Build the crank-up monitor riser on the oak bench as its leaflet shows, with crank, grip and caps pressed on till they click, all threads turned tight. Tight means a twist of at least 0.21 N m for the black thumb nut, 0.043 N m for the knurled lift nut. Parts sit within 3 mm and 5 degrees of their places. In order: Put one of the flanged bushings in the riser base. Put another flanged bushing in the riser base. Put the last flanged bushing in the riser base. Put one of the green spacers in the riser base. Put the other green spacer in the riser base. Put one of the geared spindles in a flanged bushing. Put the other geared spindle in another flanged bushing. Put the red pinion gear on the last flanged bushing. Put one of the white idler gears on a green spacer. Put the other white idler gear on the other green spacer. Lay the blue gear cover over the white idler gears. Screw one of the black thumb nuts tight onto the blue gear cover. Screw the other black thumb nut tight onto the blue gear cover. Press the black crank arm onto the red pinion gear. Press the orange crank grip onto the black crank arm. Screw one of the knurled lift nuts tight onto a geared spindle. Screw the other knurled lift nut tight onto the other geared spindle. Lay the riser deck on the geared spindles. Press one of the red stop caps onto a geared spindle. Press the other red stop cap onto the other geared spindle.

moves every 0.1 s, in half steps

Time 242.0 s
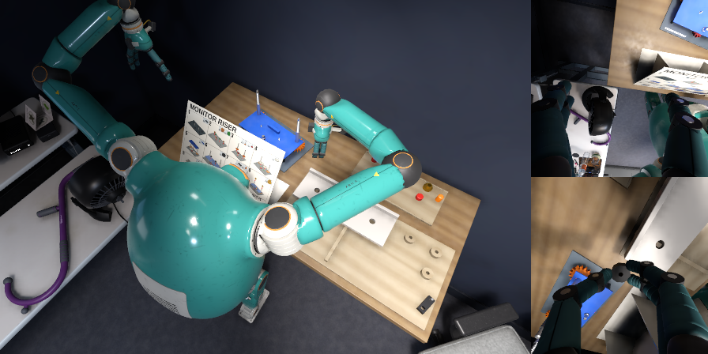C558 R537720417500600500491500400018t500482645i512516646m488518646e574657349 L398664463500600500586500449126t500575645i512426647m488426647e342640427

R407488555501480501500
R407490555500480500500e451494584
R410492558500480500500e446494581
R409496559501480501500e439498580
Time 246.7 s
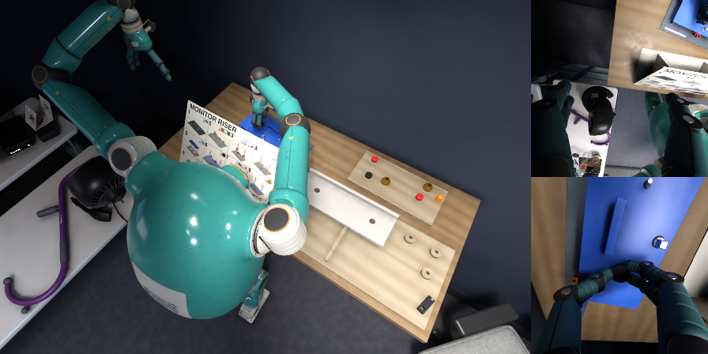C558 R488740469499600499446499416017t500483645i512516646m488518646e515674400 L398664463500600500586500449126t500575645i512426647m488426647e342641427

R504502499500602500500
R503502500500594500500t500512495i500491497m500488496
R503502500500560500500t500504499i500497499m500496499
R503502500500512500500t500499500i500501500m500501500
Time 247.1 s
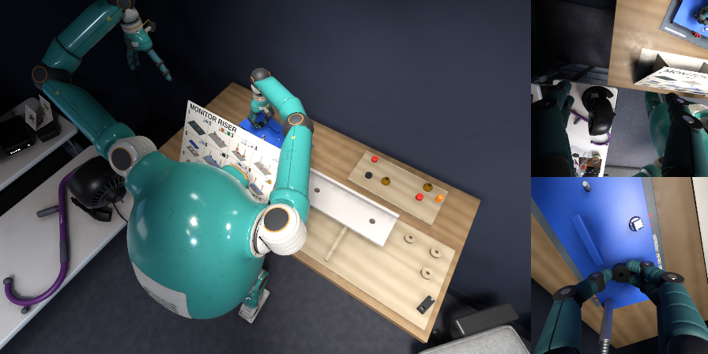C558 R488740469499600500411500455019t500482645i512517646m488519646e517674399 L398664463500600500586500449126t500575645i512426647m488426647e342641427

R501502501500456500500t500498500i500502500m500502500
R500500503501412499500t500497500i500502500m500502500
R500498503501392499500
R499498501500388497500
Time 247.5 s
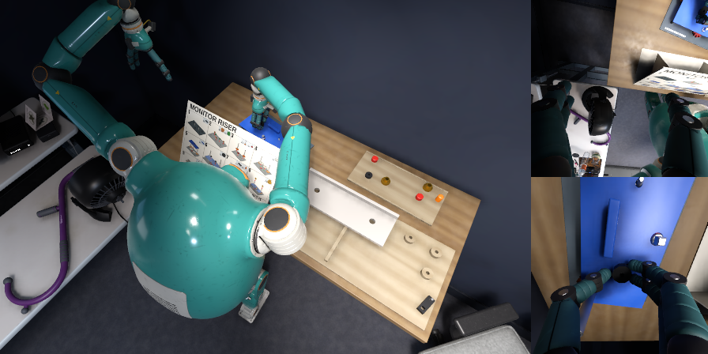C558 R489740469500600499455500411025t500479645i512520647m488522647e516674400 L398664463500600500586500449126t500575645i512426647m488426647e342641427

R497498500500388497500
R497498500501388499500
R499498499503388500500t500499500i500501500
R499498499501396499500t500503500i500497500m500496500
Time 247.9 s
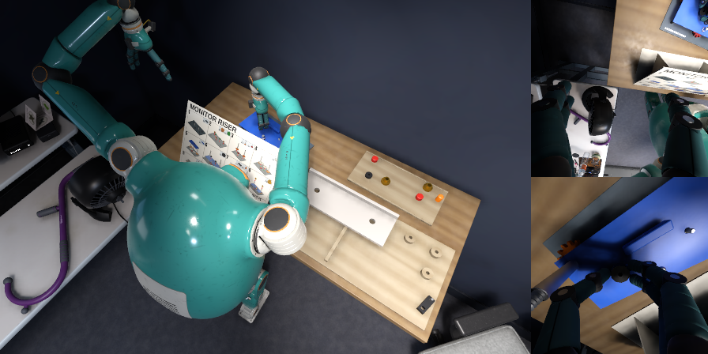C558 R488740469501600500535499406025t500478645i512520647m488521647e515674400 L398664463500600500586500449126t500575645i512426647m488426647e342641427

R499498499501436499500t500503499i500497499m500497499
R497500500500486500500t500512496i500490497m500491497
R500502500500544500500t500520491i500484494m500485494
R501500499500588500500t500517493i500488496m500487496
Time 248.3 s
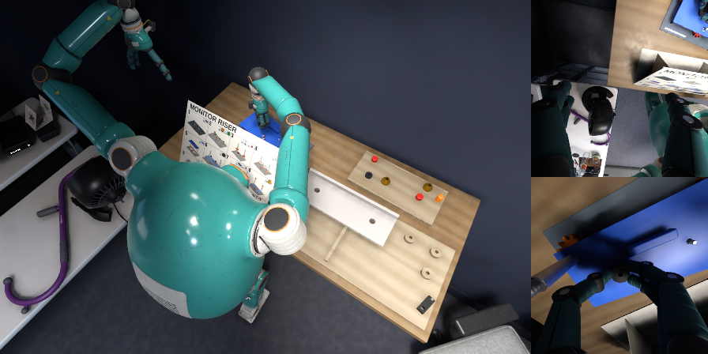C558 R488740469502600500531499405017t500482644i512515645m488518646e515674400 L398664463500600500586500449126t500575645i512426647m488426647e342641427

R501500499500608500500t500517493i500488496m500486495
R500500500500612500500t500518493m500485495
R500500500500614500500t500520491i500487495m500484494
R500500500501612501500t500521490i500485494m500482493
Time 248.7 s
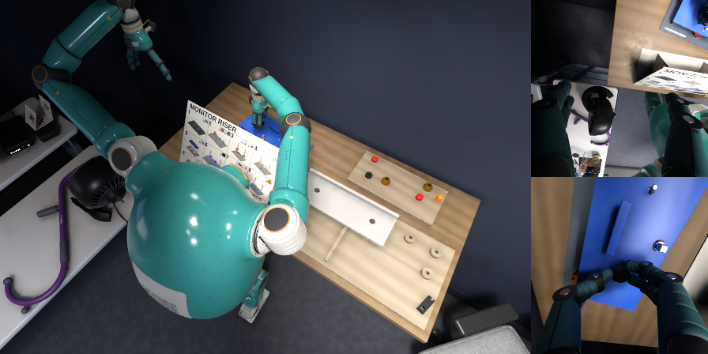C558 R488740469502600500451501413017t500483644i512515645m488518646e515674400 L398664463500600500586500449126t500575645i512426647m488426647e342641427

R501500499501612501500
R500500500500604500500t500515494i500489496m500487496
R501500501500566500500t500505498i500496499m500495499
R501500501500516500500t500499500i500501500m500501500
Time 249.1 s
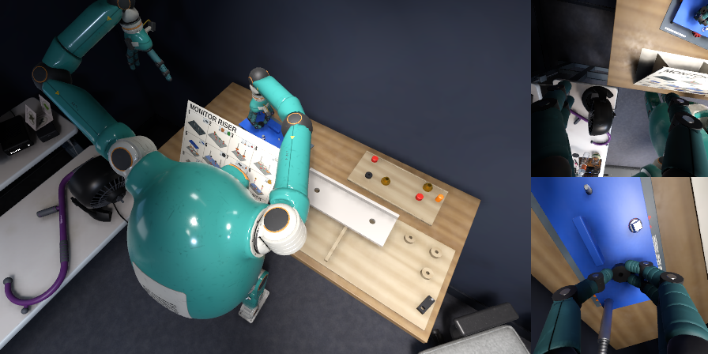C558 R488740468502600500411501455018t500482644i512516646m488519646e516673400 L398664463500600500586500449126t500575645i512426647m488426647e342641427

R500500503500456500500t500498500i500502500m500502500
R500500503500412500500t500498500i500502500
R500500503500392500500
R499502501500388500500
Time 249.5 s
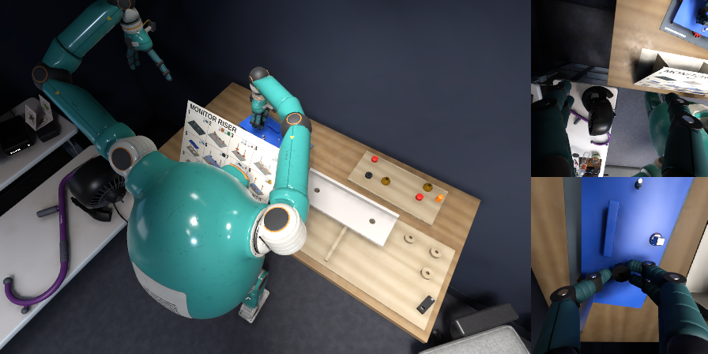C558 R488740469501600500455500411023t500480644i512519646m488521646e515674400 L398664463500600500586500449126t500575645i512426647m488426647e342641427

R497500500500388500500t500501500i500499499
R499500499500388500500m500499500
R500500500501388499500
R499502499501396499500t500498501i500502501m500497501
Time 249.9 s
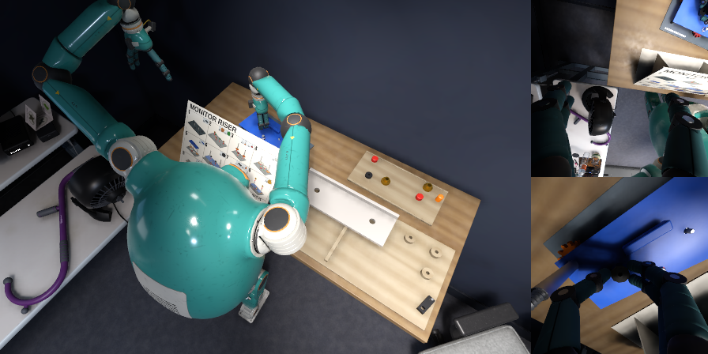C558 R488740469502600500535499406022t500480645i512518645m488520646e515674400 L398664463500600500586500449126t500575645i512426647m488426647e342641427

R499500499500436500500t500504499i500498500m500497499
R500500500500484500500t500515494i500490497m500489496
R500500500500542500500t500526488i500481493m500482492
R500500500500588500500t500526487i500482492m500480491
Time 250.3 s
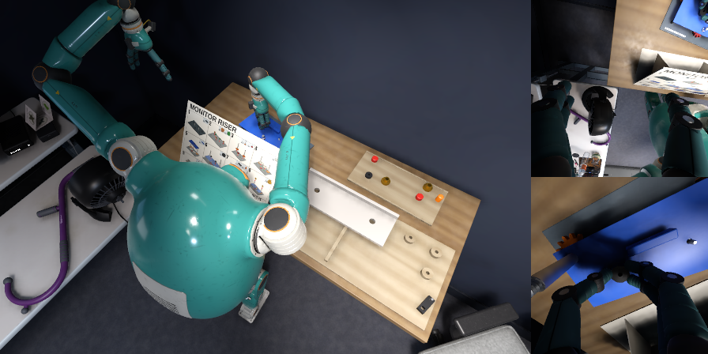C558 R488740469502600500531499405017t500482644i512514645m488518645e515674400 L398664464500600500586500449126t500575645i512426647m488426647e342641427

R501500499499608501500t500526488i500483493m500479492
R501500499500612500500t500524488m500480492
R503500500500612500500t500523489i500484494
R503498500500612500500i500485494m500481492
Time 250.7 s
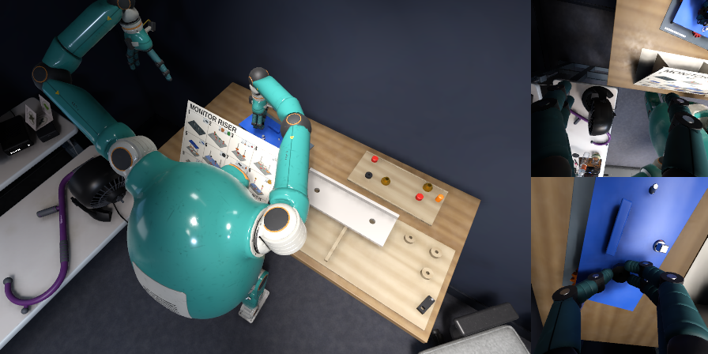C558 R488740469502600500451500413016t500483644i512514645m488518646e515674400 L398664463500600500586500449126t500575645i512426647m488426647e342640427

R503498500500614500500t500522490m500481493
R503500500500604500500
R501500501500566500500t500521490
R501500501
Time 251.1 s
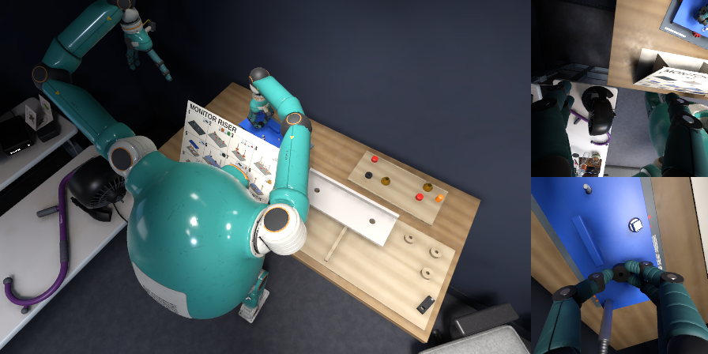C558 R488740468501600499410501456017t500483644i512515645m488518646e515673400 L398664463500600500586500449126t500575645i512426647m488426647e342641427

Rt500520491i500485494m500482493
hold
Rt500515494i500489496m500486495
Rt500505498i500496499m500495499
R501500501501492499500t500499500i500501500m500501500
R501500501501452499500t500498500i500502500m500502500
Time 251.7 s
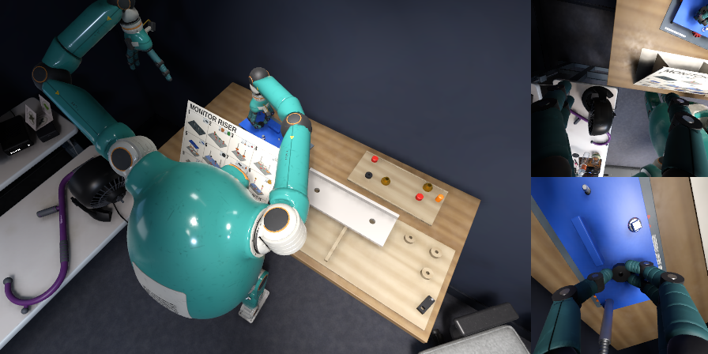C558 R488740468502600500411501454019t500481644i512516646m488519646e515673400 L398664463500600500586500449126t500575645i512426647m488426647e342641427

R500500503500410500500
R499500501500392500500
R497500500500390500500
R497500500500388500500
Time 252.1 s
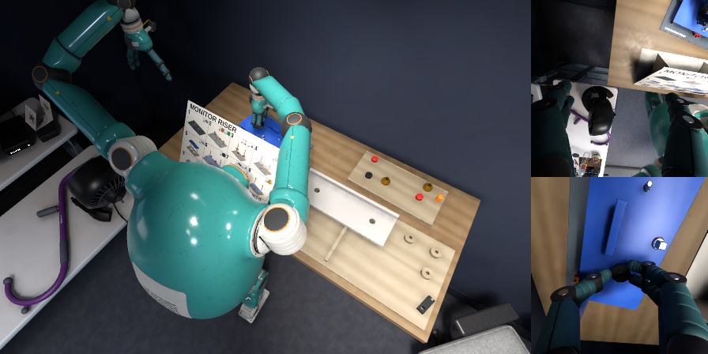C558 R488740469502600500464500407022t500480644i512518646m488521646e515674400 L398664463500600500586500449126t500575645i512426647m488426647e342641427

R497500500500388500500
R499500499500388500500
R499502499500396500500t500498501i500502501m500497500
R500502500500436500500t500504499i500498500m500497499
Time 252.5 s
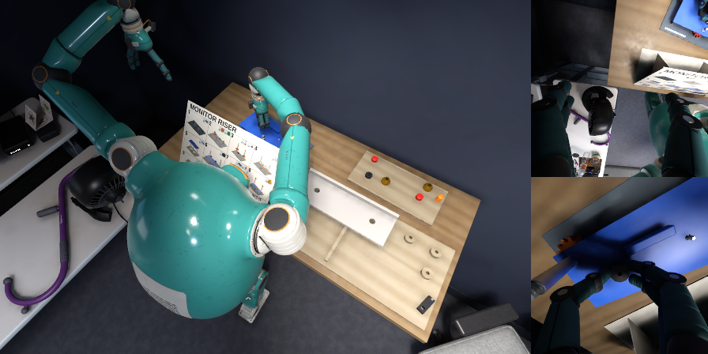C558 R488740469502600500543499410023t500479645i512518646m488520646e515674400 L398664463500600500586500449126t500575645i512426647m488426647e342641427

R500500500500486500500t500515495i500489497m500488497
R500500500500544500500t500525488i500481492m500482492
R500500500500588500500t500526487i500481492m500480492
R501498499500608500500m500480492
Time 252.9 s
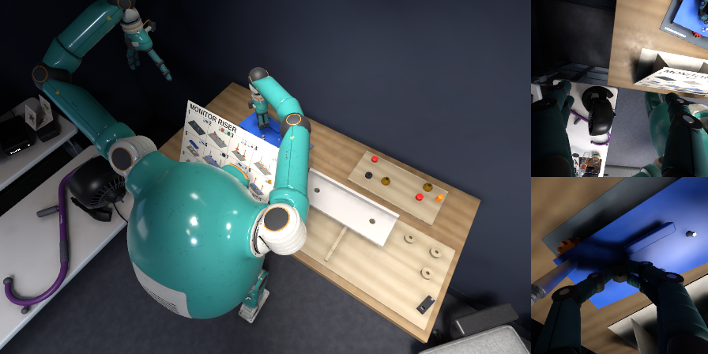C558 R488740469502600499521499402017t500482644i512514645m488517645e515674400 L398664463500600500586500449126t500575645i512426647m488426647e342641427

R501498499500610500500t500524489
R503498500500612500500i500484494
R503498500500612500500m500481493
R501498499500612500500t500523490
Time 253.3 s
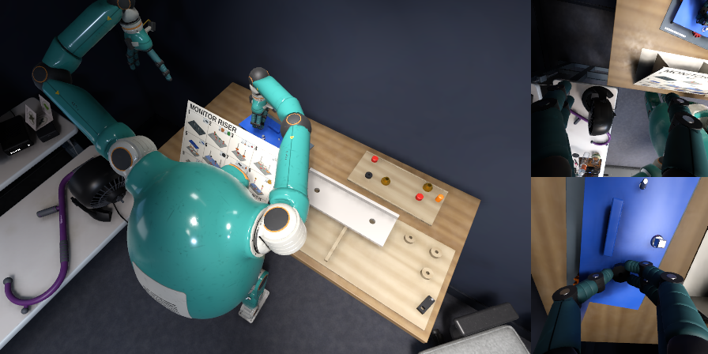C558 R488740469501600500442500418016t500483644i512515645m488517646e515674400 L398664463500600500586500449126t500575645i512426647m488426647e342641427

R501498499500604500500t500517493i500488495m500486495
R501500499500564500500t500506498i500496499m500495499
R503500500500516500500t500499500i500501500m500501500
R501500501501456499500t500498500i500502500m500502500
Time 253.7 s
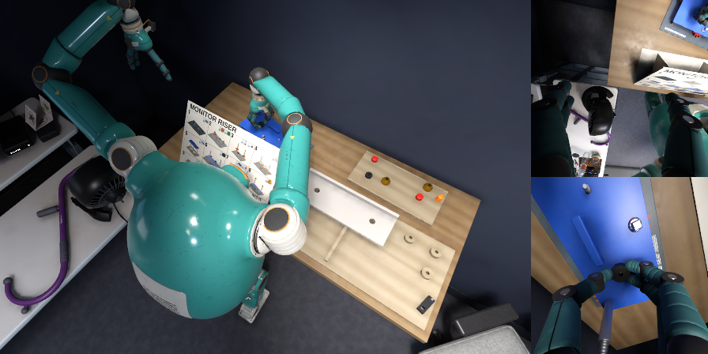C558 R488740469501600500411501455018t500482645i512516646m488518646e516673400 L398664463500600500586500449126t500575645i512426647m488426647e342640427

R500500500501412499500
R500500500500394500500
R499500501500390500500t500500499
R497500500500388500500
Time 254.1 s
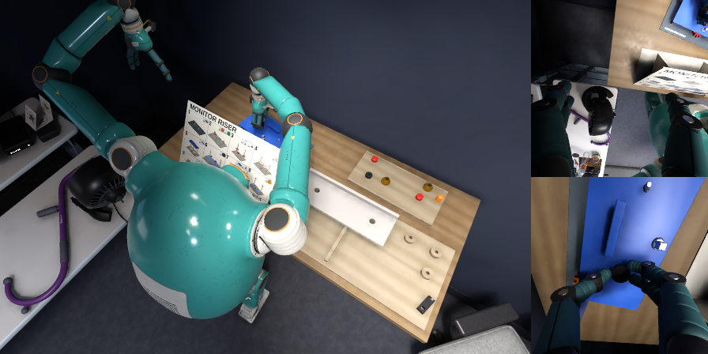C558 R488740469501600500464501407022t500480644i512518646m488520646e516674400 L398664463500600500586500449126t500575645i512426647m488426647e342641427

R497500500500388500500m500499499
R497500500500388500500
R497502500500394500500t500497502i500499501m500497501
R499500499501434499500t500503500i500498500m500498500
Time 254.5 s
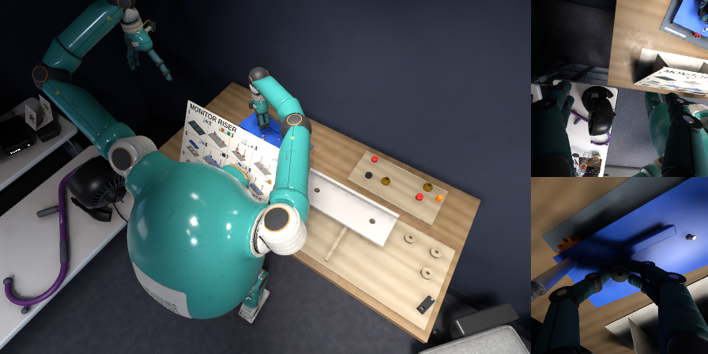C558 R488740469501600500543499410023t500479644i512517646m488519646e515674400 L398664463500600500586500449126t500575645i512426647m488426647e342641427

R500500500501484499500t500514495i500489496m500489496
R501500501500544500500t500526488i500481492m500481492
R501500501499588501500t500526487i500480491m500480491
R503498500500608500500t500525488i500481492m500480492
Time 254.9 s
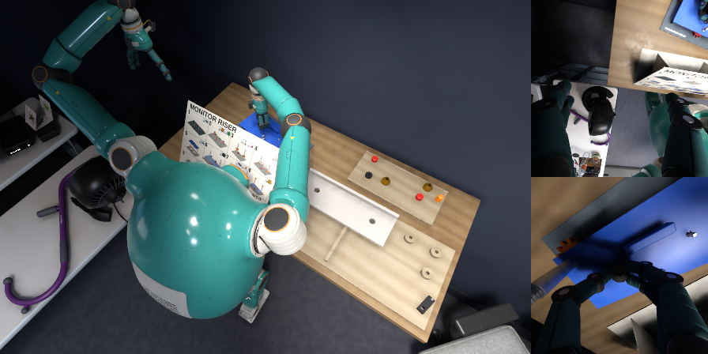C558 R488740469502600500522499402016t500482644i512514645m488516645e515674400 L398664463500600500586500449126t500575645i512426647m488426647e342641427

R503498500500612500500
R503498500500612500500t500524489
R503498500500614500500t500523489
R501498499500614500500t500522490i500482493m500481493
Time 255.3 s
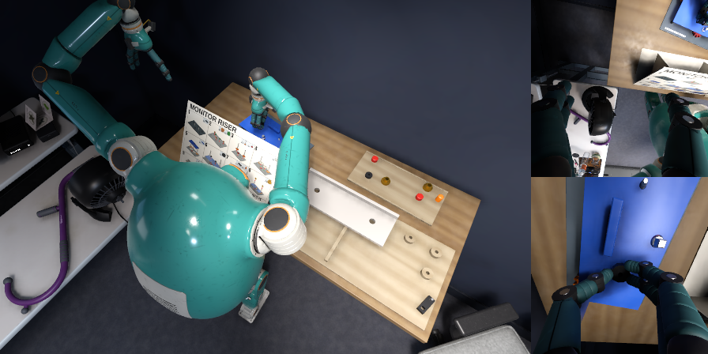C558 R488740469502600500442501418016t500483644i512515645m488517645e515674400 L398664463500600500586500449126t500575645i512426647m488426647e342641427

R503498497500604500500t500517493i500487495m500486495
R503500500500564500500t500506498i500495498m500495498
R503500500500514500500t500499500i500501500m500501500
R503500500500456500500t500498500i500502500m500502500
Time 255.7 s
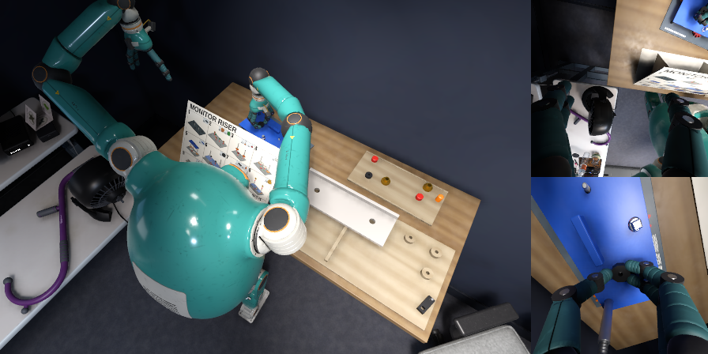C558 R488740469501600500411501454019t500481644i512516646m488518646e516673400 L398664463500600500586500449126t500575645i512426647m488426647e342640427

R501500501500412500500
R500500500500392500500
R497500500501388499500
R497500500501388499500i500498499m500499499
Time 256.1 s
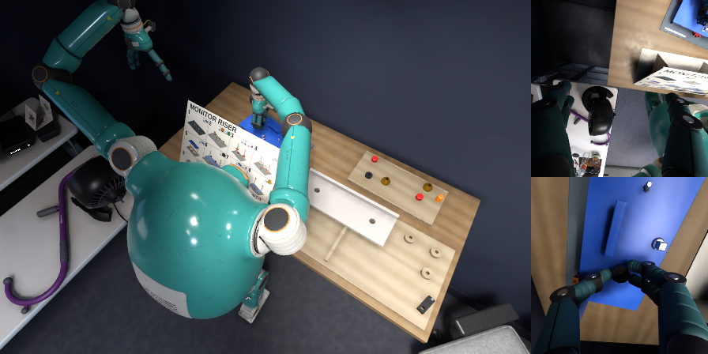C558 R488740469502600500464501407022t500480644i512518646m488520646e516674400 L398664463500600500586500449126t500575645i512426647m488426647e342641427

R497500500500388500500
R497500500500388500500
R497500500500396500500t500498501i500503501m500498501
R499500499500436500500t500498501
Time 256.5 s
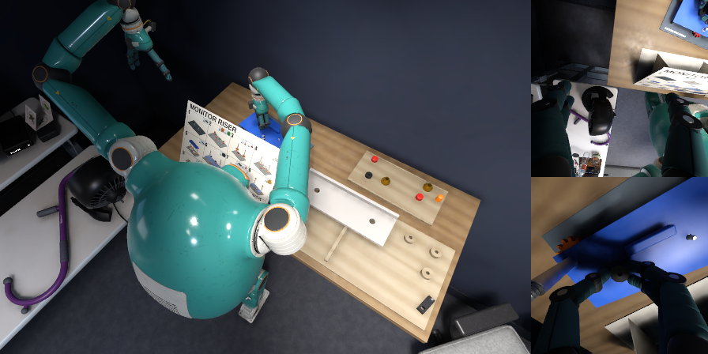C558 R488740469502600500542499409022t500479644i512517645m488519645e515674400 L398664463500600500586500449126t500575645i512426647m488426647e342641427

R500500500500484500500
R501500501500542500500t500509497i500493498m500495498
R501502501500588500500t500521492i500484495m500487495
R500500500500608500500t500528486i500478491m500480491
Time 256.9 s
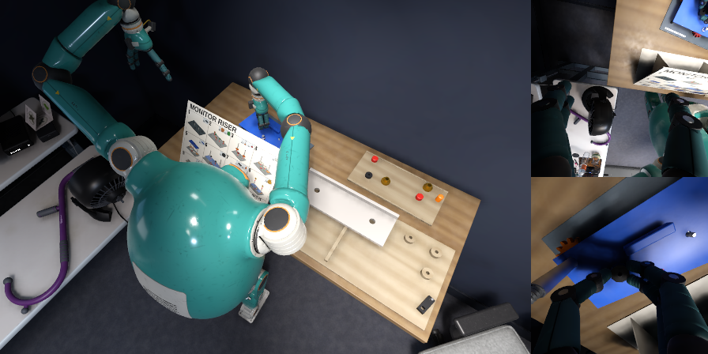C558 R488740469502600500521499402018t500481644i512516645m488517645e515674400 L398664463500600500586500449126t500575645i512426647m488426647e342641427

R501500499500612500500t500525488
R501500499500612500500t500525488m500481492
R501500499500612500500t500524489i500482493
R501500499500612500500t500523489m500482493
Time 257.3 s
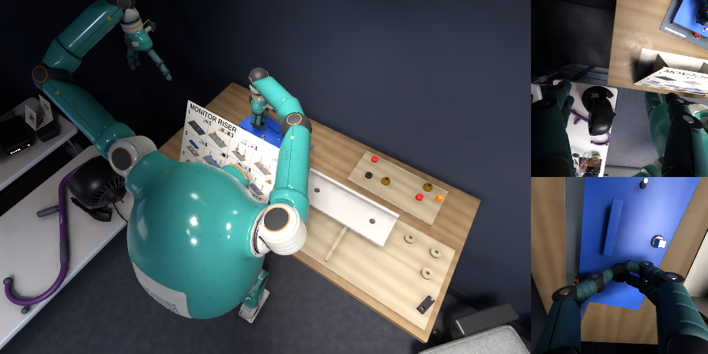C558 R488740469502600500442501418016t500482644i512515645m488516645e515674400 L398664463500600500586500449126t500575645i512426647m488426647e342641427

R503500497500604500500i500483493
R501500499500566500500t500522490m500483493
Rt500521490
R503500500500504500500t500521491i500484494
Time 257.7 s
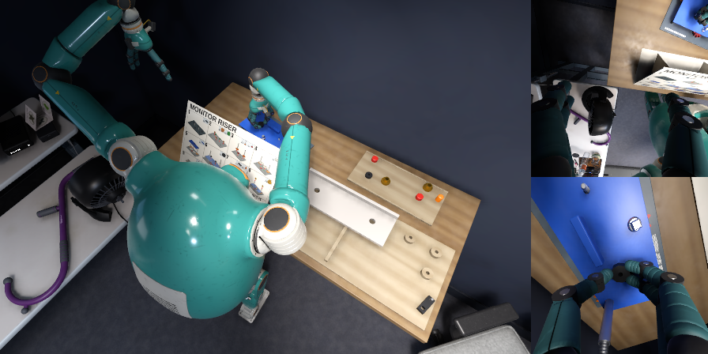C558 R488740469502600500410502456016t500482644i512515645m488516645e516673400 L398664463500600500586500449126t500575645i512426647m488426647e342641427

Rt500518493i500486495m500485495
Rt500515494i500489496m500488496
R503500500500498500500t500505498i500496499m500496499
R503500500500490500500t500499500i500501500m500501500
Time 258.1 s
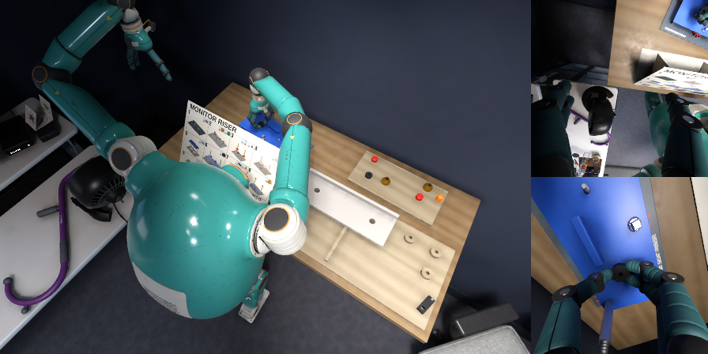C558 R488740469501600500411501455018t500482644i512516646m488517646e516673400 L398664463500600500586500449126t500575645i512426647m488426647e342641427

R501500501500452500500t500498500i500502500m500502500
R501500501500412500500
R500500500501392499500
R500500500501388499500
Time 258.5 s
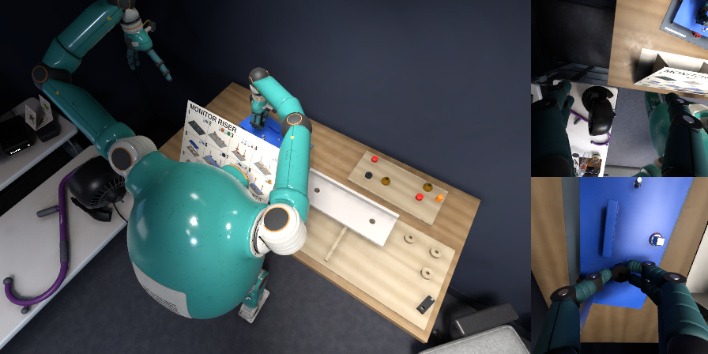C558 R488740469502600500455501411022t500480644i512518646m488520646e515674400 L398664463500600500586500449126t500575645i512426647m488426647e342641427

R499500501500388500500m500499499
R496500501500388500500
R496500499500388500500m500498499
R499500499500394500500t500497501i500498501m500502501
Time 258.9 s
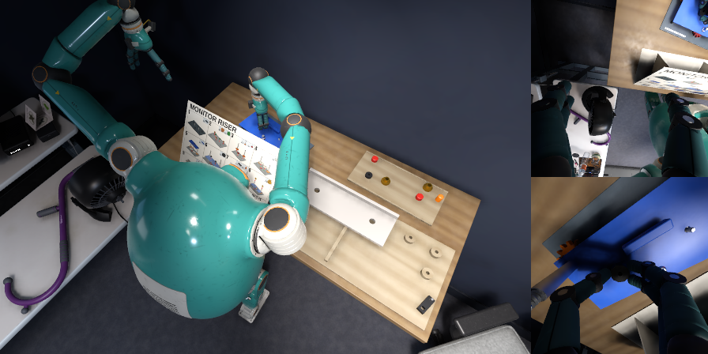C558 R488740469502600500534499406022t500479644i512518646m488519645e515674400 L398664463500600500586500449126t500575645i512426647m488426647e342641427

R500500500500434500500t500508498i500494499m500495499
R497502500500484500500t500519493i500486495m500487496
R499500499500544500500t500524490i500483493m500483494
R500500500500588500500t500523489i500483492m500484494
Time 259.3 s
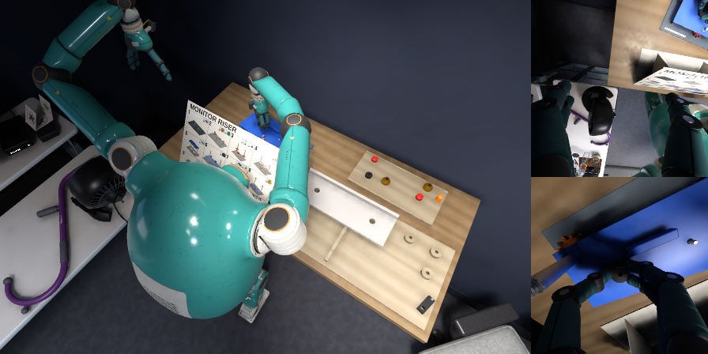C558 R488740469502600500539499408018t500481644i512515645m488517645e515674400 L398664463500600500586500449126t500575645i512426647m488426647e342641427

R500500500500608500500t500524488i500482492m500482493
R499500499500612500500t500522489i500484493m500483493
R499500499500614500500t500521490
R500500500500614500500
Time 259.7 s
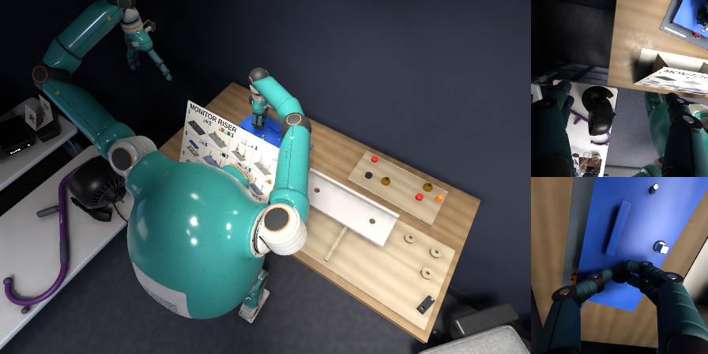C558 R488740469502600499451500413017t500482644i512515645m488517645e515674400 L398664463500600500586500449126t500575645i512426647m488426647e342641427

R500500500500614500500
R500500500501604501500t500516493i500489495m500487495
R500500500500566500500t500506498i500496499m500496499
R500500503500516500500t500499500i500501500m500501500
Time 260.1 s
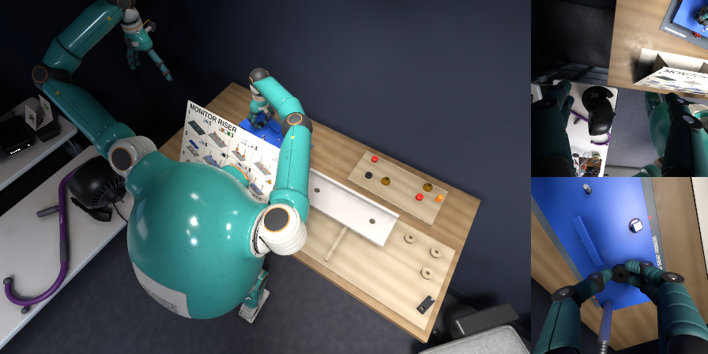C558 R488740468501600499411501455019t500481644i512516646m488518645e516674400 L398664463500600500586500449126t500575645i512426647m488426647e342641427

R500500503500458500500t500498500i500502500m500502500
R500500503501412499500m500501500
R499500501501390499500
R499500501500388500500
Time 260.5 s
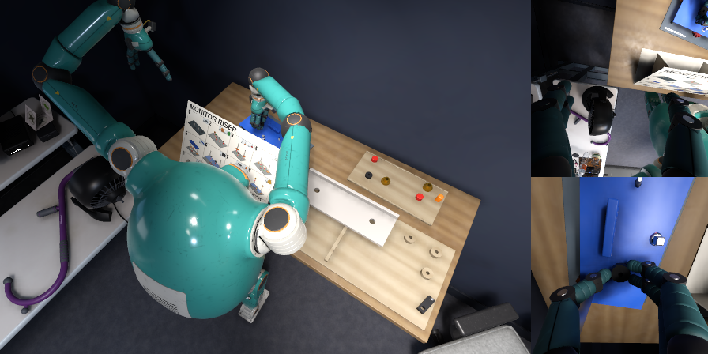C558 R488740469502600500455501411022t500480644i512518646m488520646e515674400 L398664463500600500586500449126t500575645i512426647m488426647e342641427

R500500500500390500500t500501500i500499500
R497500500500388500500
R497500500500388500500
R497500500500396500500t500498501i500498501m500498501
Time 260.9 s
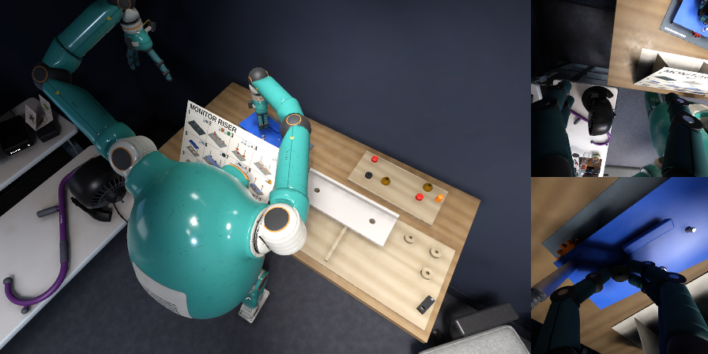C558 R488740469502600500535499406022t500480644i512518646m488520646e515674400 L398664463500600500586500449126t500575645i512426647m488426647e342641427

R500500500500436500500t500497501m500497501
R500500500500486500500
R500500500500542500500t500509497i500494497m500495498
R500500500500588500500t500517494i500489495m500490496
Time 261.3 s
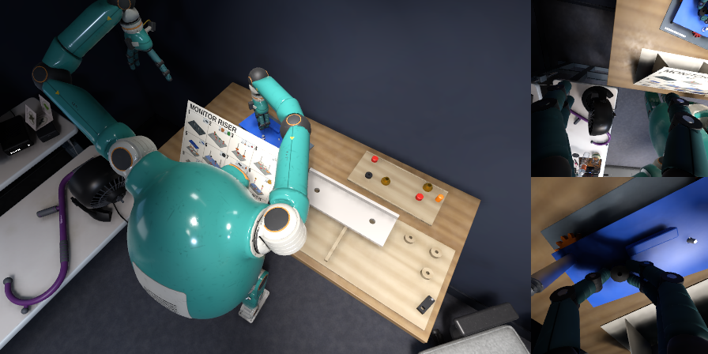C558 R488740469502600500531499405020t500480644i512516646m488518646e515675400 L398664463500600500586500449126t500575645i512426647m488426647e342641427

R501500501500608500500t500517493i500489495m500489495
R503500500500612500500t500517494i500488496m500488495
R501500499500610500500t500518493i500487495m500486494
R501500499500612500500t500519491i500485494m500484493
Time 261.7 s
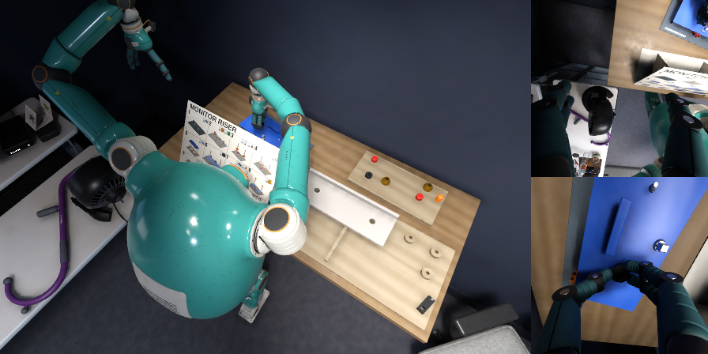C558 R488740469502600500451501413017t500482644i512515645m488517646e515674400 L398664463500600500586500449126t500575645i512426647m488426647e342641427

R501500499500612500500t500521490i500484493m500483493
R501500499500604500500t500515493i500488495m500487495
R501500499500566500500t500505499i500496499m500496499
R503500500500516500500t500499500i500501500m500501500
